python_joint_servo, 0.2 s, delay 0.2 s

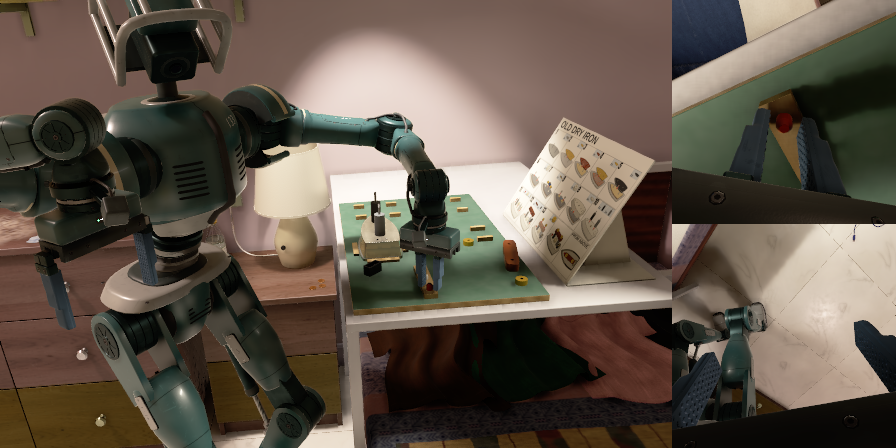R joints 10 107 10 123 -65 97 -145, 307 -370 275, 0 0 -100, 0 -100 0, 110. L joints 74 49 -86 101 -102 85 -40, 459 229 44, 0 0 -100, -100 2 0, 24. Torso joints 387. Base. Camera 901 -714 603, -53 76 -38, 83 56 -6
right.servo_j([0.170, 1.862, 0.181, 2.152, -1.132, 1.697, -2.531])
right.gripper.move(0.110)
left.servo_j([1.297, 0.861, -1.495, 1.762, -1.772, 1.476, -0.690])
left.gripper.move(0.024)
torso.move(0.387)
base.move(0.000, 0.000, 0.000)

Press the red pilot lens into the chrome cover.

left.gripper.move(0.008)
